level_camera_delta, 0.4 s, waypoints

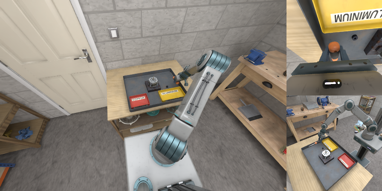R 339 682 702, -11 91 40, -97 -1 -24, 33. Base. Camera 755, 0 79 61, 100 0 0

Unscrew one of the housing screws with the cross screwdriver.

R439446379473499494467 B500500500
